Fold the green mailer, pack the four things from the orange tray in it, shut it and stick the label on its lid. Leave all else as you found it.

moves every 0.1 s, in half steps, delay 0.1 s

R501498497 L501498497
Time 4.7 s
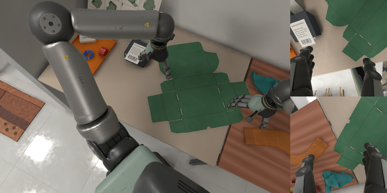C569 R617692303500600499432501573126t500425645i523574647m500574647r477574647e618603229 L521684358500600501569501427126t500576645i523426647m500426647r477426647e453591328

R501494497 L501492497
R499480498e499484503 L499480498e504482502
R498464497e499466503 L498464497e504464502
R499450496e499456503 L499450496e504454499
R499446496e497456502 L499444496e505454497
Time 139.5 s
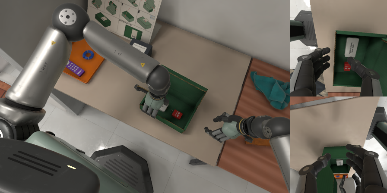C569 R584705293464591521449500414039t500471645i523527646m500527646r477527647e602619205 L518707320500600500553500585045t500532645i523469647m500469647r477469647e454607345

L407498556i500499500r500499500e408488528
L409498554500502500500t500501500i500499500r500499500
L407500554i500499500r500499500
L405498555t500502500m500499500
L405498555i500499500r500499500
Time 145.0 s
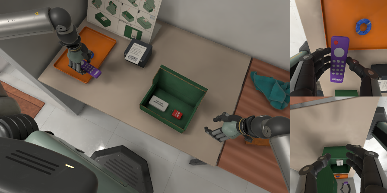C569 R584705293464591521449500414039t500471645i523527646m500527646r477527647e602619205 L438707370500600500557500582037t500528644i523473646m500473646r477473646e371619344

L593496446e583466530
L593496444497498499500t500477492i500513497m500513497
L594496443r500513497
L593496444500498500500i500512497
L591496444500498500500t500478493m500512497r500512497
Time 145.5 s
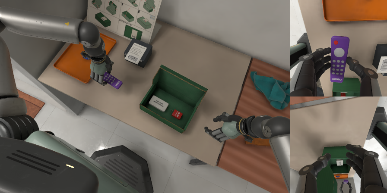C569 R584705293464591521449500414039t500471645i523527646m500527646r477527647e602619205 L464707355500600500556500583037t500528644i523473646m500473647r477473647e393611352

L592496442499498498500e601488511
L591496440499498498500e601488504
L589498439e602494500
L587498439499498498500t500479493e600502494
L587498439e598502489
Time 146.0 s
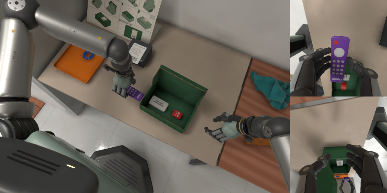C569 R584705293464591521449500414039t500471645i523527646m500527646r477527647e602619205 L490707340500600500554500584037t500528645i523473646m500473647r477473647e421608355

L587498439i500511497e600504482
L587498439e601500473
L586498442500498500500
L588500456
L594504477
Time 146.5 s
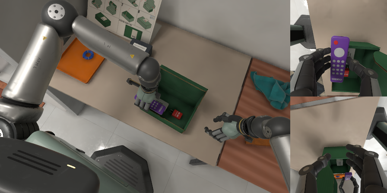C569 R584705293464591521449500414039t500471645i523527646m500527646r477527647e602619205 L515706324499600500553500585037t500528645i523473646m500473647r477473647e448608349

L601508496499500498500
L603508504
L579506506
L535500502
hold
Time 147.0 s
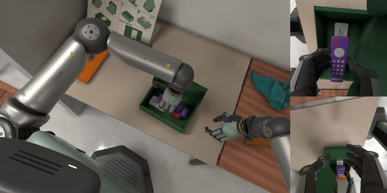C569 R584705293464591521449500414039t500471645i523527646m500527646r477527647e602619205 L539709324499600500553500585037t500528645i523473646m500473647r477473647e470612337

hold
hold
hold
hold
L497500499
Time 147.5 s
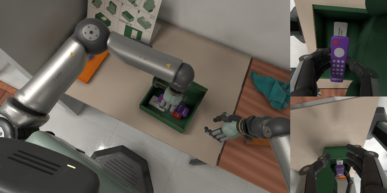C569 R584705293464591521449500414039t500471645i523527646m500527646r477527647e602619205 L539708324500600500553500585037t500528645i523473646m500473647r477473647e471612337

L497500499
hold
hold
L494530502
L491562503
L489566504
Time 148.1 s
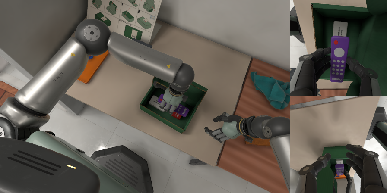C569 R584705293464591521449500414039t500471645i523527646m500527646r477527647e602619205 L539711324500600500553500585037t500528645i523473646m500473647r477473647e471614337

L492554501
L494542500
L497530499
L497516499
hold
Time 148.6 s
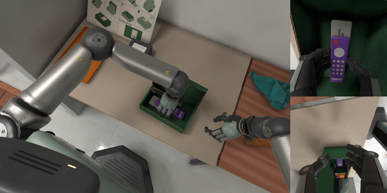C569 R584705293464591521449500414039t500471645i523527646m500527646r477527647e602619205 L538726325500600500553500585037t500528645i523473646m500473647r477473647e472623338

hold
Lt500484496i500509498m500509498r500509498
Lt500494499i500503500m500503500r500503500
L497502499500498500500t500501500i500499500m500499500r500499500
hold
Li500499500m500499500r500499500
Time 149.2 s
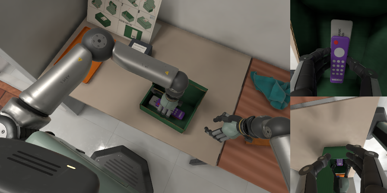C569 R584705293464591521449500414039t500471645i523527646m500527646r477527647e602619205 L538726325500600500553500585039t500529645i523472647m500472647r477472647e472623338

Lt500501500i500499500m500499500
Lt500503500i500497500m500497500r500497500
Lt500504500i500496500m500496500r500496500
Li500497500m500497500r500497500
Lt500502500
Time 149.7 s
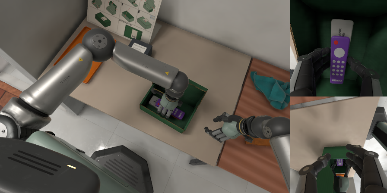C569 R584705293464591521449500414039t500471645i523527646m500527646r477527647e602619205 L538726324500600500552500585046t500533645i523469647m500469647r477469647e472623338

L496492501
L496454499e497468497
L493418498t500501500i500499500m500499500r500499500
L481420494
L463442492t500502500i500499500m500499500r500498500
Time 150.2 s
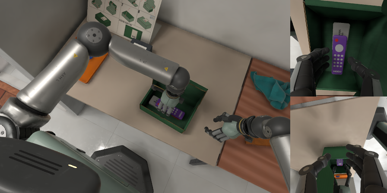C569 R584705293464591521449500414039t500471645i523527646m500527646r477527647e602619205 L537715324500600500552499585049t500534645i523468647m500468647r477468647e470617338

L433462492t500503500i500498500m500498500r500498500
L409476490t500502500
L402484499t500504500i500496500m500496500r500497500
L403488513t500501500i500498500m500498500r500498500e423484534
L404494530t500504500i500496500m500496500r500495500
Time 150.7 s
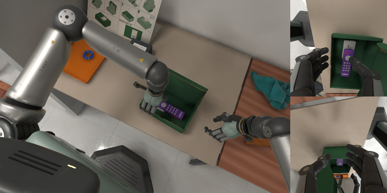C569 R584705293464591521449500414039t500471645i523527646m500527646r477527647e602619205 L517707323501600500552500585054t500537645i523465647m500465647r477465647e455610346

L406498546t500502500i500499500m500499500r500498500
L407500554t500505500i500496500m500496500r500496500e411478519
L409498554t500502500i500498500m500499500r500499500e412472510
L410496557500502500500t500504500i500495500m500495500r500496500e408488509
L416498562t500501500i500498500m500498500r500499500e409502507
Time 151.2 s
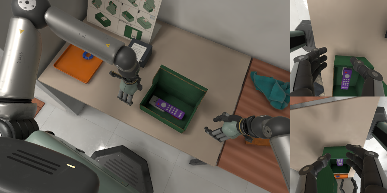C569 R584705293464591521449500414039t500471645i523527646m500527646r477527647e602619205 L492707336500600500552500585061t500540645i523461647m500462647r477461647e429605353

L422498568t500504500i500496500m500495500r500496500e416504502
L425500576501502502500t500502500i500499500m500499500r500499500e422506500
L430498578503504501500t500505500i500496500m500496500r500495500e429508498
L428498579t500502500i500499500m500499500r500499500e430506493
L430498578500502500500t500504500i500496500m500496500r500496500
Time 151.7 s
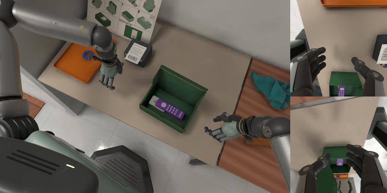C569 R584705293464591521449500414039t500471645i523527646m500527646r477527647e602619205 L471707356500600500555500584069t500544645i523457647m500457647r477457647e405606354

L432496577500502500500t500502500i500499500m500499500r500499500
L430498578500504500500t500504500i500496500m500496500r500496500
L430498578t500502500i500499500m500499500r500498500
L431498580503502501500t500503500i500497500m500497500r500496500e467504491
L432498577503504501500r500499500e478502493
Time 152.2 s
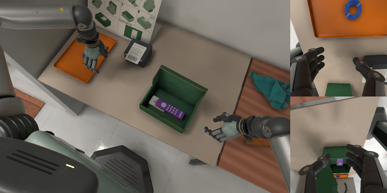C569 R584705293464591521449500414039t500471645i523527646m500527646r477527647e602619205 L452707377500600499557501582076t500548645i523454647m500454647r477454647e389609351

L432498577t500503500i500497500m500497500r500497500e485500495
L432498577502502499500t500502500r500499500
L435500574502502499500t500503500i500497500m500498500r500497500
L441510566500502500500t500502500i500498500m500498500
L462532541e508526510
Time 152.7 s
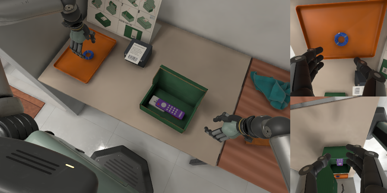C569 R584705293464591521449500414039t500471645i523527646m500527646r477527647e602619205 L434707398501600499559500581082t500551645i523451647m500451647r477451647e384610349

L482550521e508536512
L494538506
hold
hold
hold
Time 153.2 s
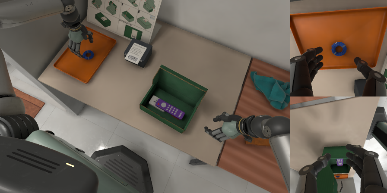C569 R584705293464591521449500414039t500471645i523527646m500527646r477527647e602619205 L430715403500600499559500581083t500551645i523450647m500450647r477450647e385616351

hold
L499500498
hold
L501500496
hold
hold
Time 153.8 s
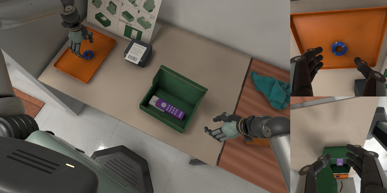C569 R584705293464591521449500414039t500471645i523527646m500527646r477527647e602619205 L430715403500600500559500581083t500551645i523450647m500450647r477450647e385616351

hold
L501532497e505526507
L501562497e508546512
L499566498e508544510
L502548499e509534507
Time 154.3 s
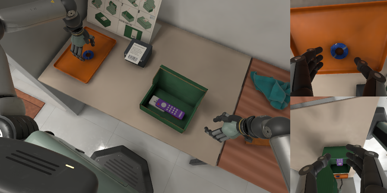C569 R584705293464591521449500414039t500471645i523527646m500527646r477527647e602619205 L430724402500600499559501581083t500551645i523450647m500450647r477450647e385621352

L501536497e508524506
L499530496e506518504
L499516496
hold
L499502498
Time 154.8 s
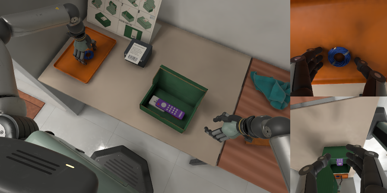C569 R584705293464591521449500414039t500471645i523527646m500527646r477527647e602619205 L430731402500600500559500581084t500551645i523450647m500450647r477450647e387627353

Lt500497500i500502500m500501500r500501500
Lt500494500i500505500m500505500r500504500
Lt500490500i500509500m500508500r500508500
Lt500490500i500512500m500511500r500511500
Li500512500m500512500r500511500
Lt500494500i500511500m500511500r500511500
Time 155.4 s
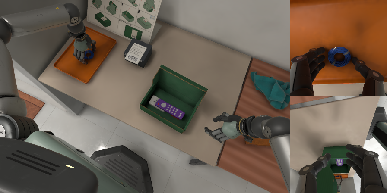C569 R584705293464591521449500414039t500471645i523527646m500527646r477527647e602619205 L431731402500600500559501581068t500543645i523458646m500458647r477458647e387627353

Li500505500m500505500r500505500
Lt500496500i500504500m500505500r500505500
Lt500495500i500503500
Lt500499500i500501500m500501500r500501500
Lt500489498i500506499m500506499r500506499
Lt500478495i500512498m500512498r500512498
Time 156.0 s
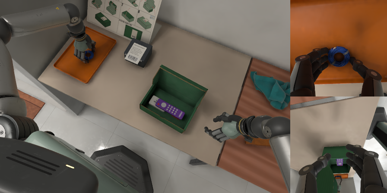C569 R584705293464591521449500414039t500471645i523527646m500527646r477527647e602619205 L431731402500600500559501581056t500538645i523465646m500465647r477465647e387627353

L497496499t500473492i500514497m500515497r500514497
L497462499t500481495i500511498m500514498
L499426498t500490498i500508499m500511499r500506499
L501408496t500498501i500504501m500506500r500502501
L504412492t500504502i500500501m500502500r500499501
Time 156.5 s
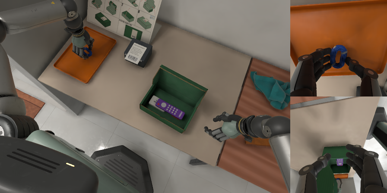C569 R584705293464591521449500414039t500471645i523527646m500527646r477527647e602619205 L430722402500600500559500581037t500526643i523474645m500471646r477475645e385624352

L517434477t500503501r500498501
L534458458m500504500
L553480439
L564490424500498500500e517486505
L570494416500496500500e525476506
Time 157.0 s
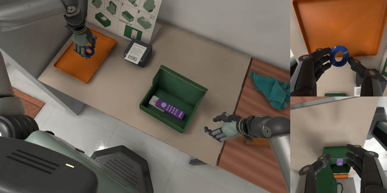C569 R584705293464591521449500414039t500471645i523527646m500527646r477527647e602619205 L440709392500600500559500581046t500533645i523472647m500469647r477473646e383618350

L570494416e532476508
L570496416498498501500e540484511
L570496416e545492514
L569496418500498500500e552492514
L570494418500498500500e563478511
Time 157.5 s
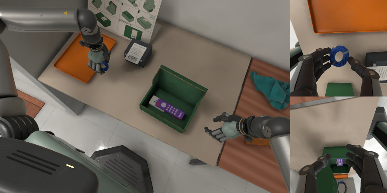C569 R584705293464591521449500414039t500471645i523527646m500527646r477527647e602619205 L460708369500600500557500582046t500533645i523472647m500469647r477473646e391613352

L570494416499496498500e570468507
L570494416
L571496420498498501500
L576496422498498501500
L579498429
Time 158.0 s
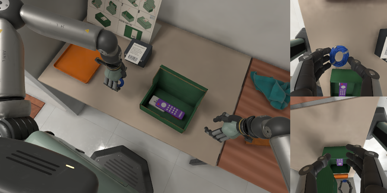C569 R584705293464591521449500414039t500471645i523527646m500527646r477527647e602619205 L480707348499600500555500584047t500533645i523472647m500469647r477473646e410608355

L584498432499498498500e599496492
L586498438e601494485
L588498437
L588498437
L586500444500498500500
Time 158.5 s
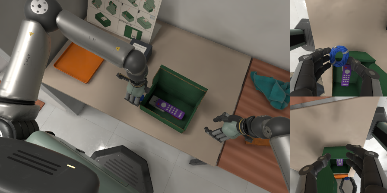C569 R584705293464591521449500414039t500471645i523527646m500527646r477527647e602619205 L504707330500600500554500584047t500533645i523472647m500469647r477473646e437607352

L586500461
L583504483
L590508508499500498500
L589510524
L555506519
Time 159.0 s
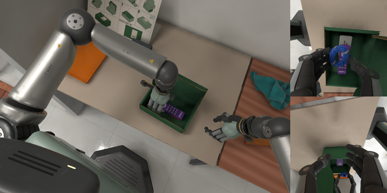C569 R584705293464591521449500414039t500471645i523527646m500527646r477527647e602619205 L529708325499600500553500585047t500533645i523472647m500469647r477473646e460610343

L515500505
L496496501
hold
hold
L499506498
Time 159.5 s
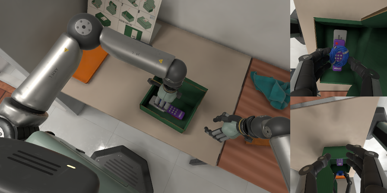C569 R584705293464591521449500414039t500471645i523527646m500527646r477527647e602619205 L533709327500600500553500585047t500533645i523472647m500469647r477473646e466611340

L501538497e512522498
L502566495e521536495
L501564496
L499544498
L497522499
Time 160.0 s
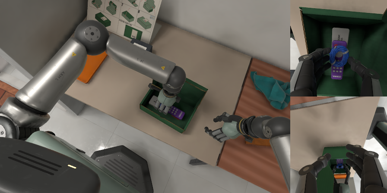C569 R584705293464591521449500414039t500471645i523527646m500527646r477527647e602619205 L534721327500600500553500585047t500533645i523472647m500469647r477473646e469617340

L497506499
hold
hold
Li500501500m500504499
Lt500501500i500497501m500500499r500496501
Lt500507500i500490501m500493500r500489501
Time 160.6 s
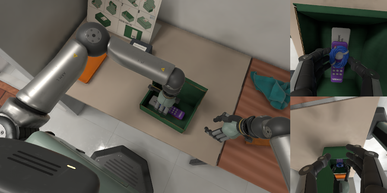C569 R584705293464591521449500414039t500471645i523527646m500527646r477527647e602619205 L534723327500600501553500585047t500533645i523472647m500469647r477473646e469619340

Lt500511500i500485500m500488500r500485500
Lt500511500m500489500r500487500
Lr500492499
Lt500504500m500497500
hold
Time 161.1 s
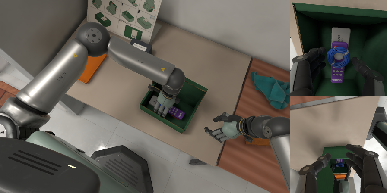C569 R584705293464591521449500414039t500471645i523527646m500527646r477527647e602619205 L534723327500600500553500585071t500545645i523457647m500456647r477457647e469619340

R500500506503498501500 L497492499i500499500
R515512541510490509500 L501462496
R532526578517480517500 L504434488497500499500i500499500
R538534595520476520500 L500428477494500496500
R538534595520476520500 L490432465494498494500t500501500i500499500r500499500
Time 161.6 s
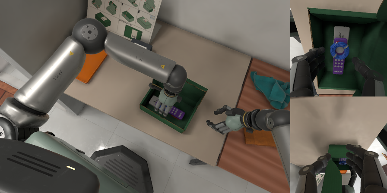C569 R589709305454585525458504409039t500471645i523527646m500527646r477527647e602621214 L535714324501600499553500585072t500545645i523456647m500456647r477456646e468615339

R533530588519478519500e476530623 L474432463490498491500
R531526582521480516500 L459430463487498488500
R523524577517482513500 L453424474486498486500t500501500i500499500m500499500r500499500
R506524572515484512500 L455412486485498486500e417470529
R475520568512488509500 L461402499484498485500t500502500i500498500m500498500r500498500e411470525
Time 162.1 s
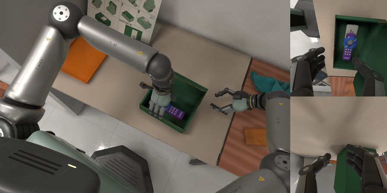C569 R597716328435571526476514404039t500471645i523527646m500527646r477527647e594631247 L528694316512599489552503586073t500546645i523456647m500455647r477455646e453607346

R439514560 L469398507483498483500e411472519
R413508554503500501500 L472398510481500483500i500498500e414480516
R403506549 L472396510481500483500
R403508549 L474400516482498485500t500502500m500499500r500499500
R404508551 L481412524484498485500i500499500
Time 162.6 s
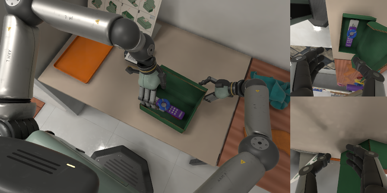C569 R578720344432568526480517404039t500471645i523527646m500527646r477527647e586639259 L520666317528592474551508585076t500547645i523454647m500454647r477454646e428600351

R403508549 L493430541484498485500i500499500m500498500r500499500
R412504544 L509458562485498486500r500499500
R419502541 L524482579486498486500i500499500r500498500
R419502541 L535494592486498486500i500499500
R419500541 L537500599486498486500t500501500i500498500
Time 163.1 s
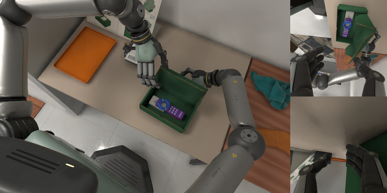C569 R554722358432568526480517403039t500471645i523527646m500527646r477527647e581642266 L522653333541583462551513585079t500549645i523453647m500452647r477452646e417602353

R419498540 L537500597487498488500i500499500e534508501
R434498530 L535504592489498487500t500502500i500499500m500499500e542508500
R470500511 L531508580492498488500e546508498
L526530561493498492500
L522560539496498495500
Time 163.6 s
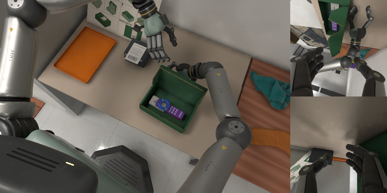C569 R539723366432569526480517404039t500471645i523527646m500527646r477527647e574644272 L531655359550573454552517584081t500550645i523452647m500452647r477452646e426605353

L513562519
L503532508
hold
hold
hold
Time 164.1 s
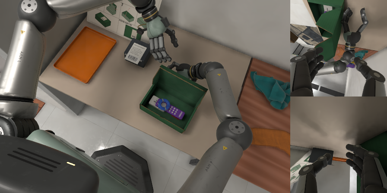C569 R539723366432569526480517404039t500471645i523527646m500527646r477527647e574644272 L534664363551572453552517584081t500551645i523452647m500452647r477452646e430611355

hold
L483518470501500504500
L467536444505502509500
L459538434512502515500
L461534431517504524500
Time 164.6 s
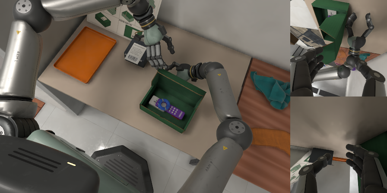C569 R540723366432568526480517404039t500471645i523527646m500527646r477527647e574644272 L529670356548576455552518584081t500551645i523452647m500452647r477452646e425613356

L468532435518506527500i500499500
R501498496 L474534439518508532500
R493498487 L476534451518508532500
R488498479 L478534455520506531500m500498500
R490500482 L480538456520506531500e563464475
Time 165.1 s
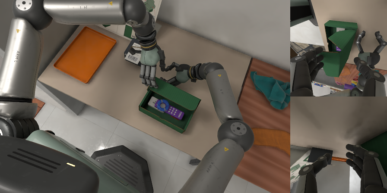C569 R539723364432568526480517404039t500471645i523527646m500527646r477527647e575644271 L521679341523592467552518584081t500551645i523451647m500452647r477452646e429607354

L483542459520508531500e573460468
L486548467519510529500e578476468
L491558474518512526500m500501500e579484466
L499562492515516518500e575490465
L509558507510520511500t500499500i500501500m500501500r500501500e566504470
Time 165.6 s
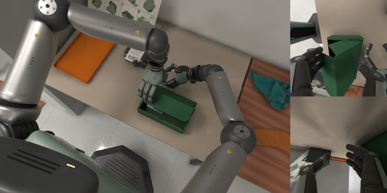C569 R538723363432568526480517404039t500471645i523527646m500527646r477527647e577644270 L517693333495598482554518582085t500550645i523451647m500448646r477451646e447599346

L518554521501522508500t500496500i500502500m500502500r500503500
Rr500501500 L523548528496518506500t500494500i500503500m500504501r500505501
L516530520497510503500m500505501
Li500506501
Rr500503500 L500502500t500498500i500504500m500507500r500506500
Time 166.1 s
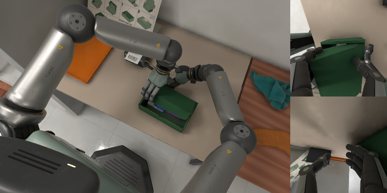C569 R538723363432568526480517404039t500471645i523527646m500527646r477526646e576644270 L521704338485598484564522573083t500546645i523451647m500446646r477450647e462603340

Li500504500
hold
R497498497r500504500
hold
R499498496r500505501
R527494486
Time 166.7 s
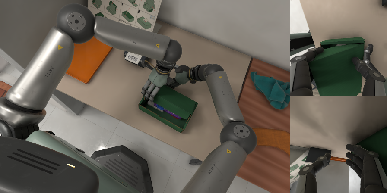C569 R538723363432568526480517404039t500471645i523527646m500527646r477526646e576644270 L521704338486598484565521573081t500546645i523453647m500448646r477452646e462603340

R569490473r500506501
R595486458r500503500
R595484449r500499500 Li500501500m500504501r500503500
R589484445r500497500
R586486444500498500500
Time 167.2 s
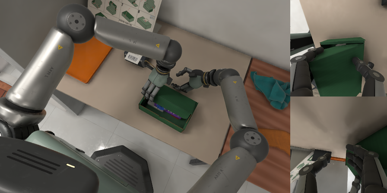C569 R556720355432568527480517404039t500471645i523527646m500527646r477530647e583641263 L521704338486598484565521573081t500546645i523453647m500448646r477452646e462603339

R588486443
R589484445
R588484443
R588484443
R572486445497502499500
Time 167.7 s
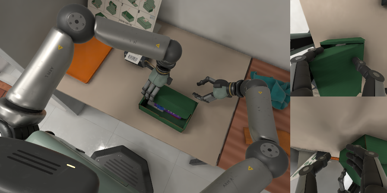C569 R580717340432568526480518404039t500471645i523527646m500527646r477528647e590636254 L521704338486598484565521573081t500546645i523453647m500448647r477452646e462603340

R551486446495504498500
R512486438490510497500
R475482428483518495500
R450480418479522495500
R441480417479522495500
